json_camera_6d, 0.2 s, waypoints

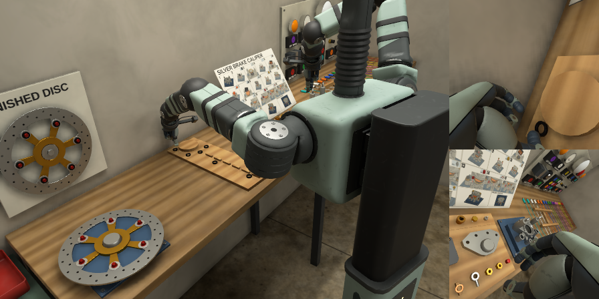R 316 -235 1275, 7 87 49, 31 -48 82, 23, tips 13 21 104, 20 58 105, 5 57 105, -9 34 55. L -198 -24 1350, 9 88 47, 37 41 -84, 19, tips 14 -17 91, 14 -61 92, 5 -37 62, -8 -34 55. Base. Camera 1511, -8 -87 -49
{"right": {"position": [0.316, -0.235, 1.275], "rotation": [-0.948, -0.091, 0.305, 0.310, -0.482, 0.820], "gripper": 0.023, "thumb": [0.013, 0.021, 0.104], "index": [0.020, 0.058, 0.105], "middle": [0.005, 0.057, 0.105], "ring": [-0.009, 0.034, 0.055]}, "left": {"position": [-0.198, -0.024, 1.350], "rotation": [0.926, -0.244, 0.290, 0.369, 0.408, -0.835], "gripper": 0.019, "thumb": [0.014, -0.017, 0.091], "index": [0.014, -0.061, 0.092], "middle": [0.005, -0.037, 0.062], "ring": [-0.008, -0.034, 0.055]}, "base": [0.000, 0.000, 0.000]}

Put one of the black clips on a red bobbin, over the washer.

{"right": {"position": [0.316, -0.235, 1.275], "rotation": [-0.948, -0.091, 0.305, 0.310, -0.483, 0.819], "gripper": 0.023, "thumb": [0.012, 0.021, 0.105], "index": [0.020, 0.058, 0.105], "middle": [0.005, 0.058, 0.105], "ring": [-0.009, 0.034, 0.055]}, "left": {"position": [-0.197, -0.021, 1.356], "rotation": [0.925, -0.244, 0.290, 0.369, 0.412, -0.833], "gripper": 0.019, "thumb": [0.014, -0.017, 0.091], "index": [0.013, -0.062, 0.091], "middle": [0.005, -0.037, 0.062], "ring": [-0.008, -0.034, 0.055]}, "base": [0.000, 0.000, 0.000]}
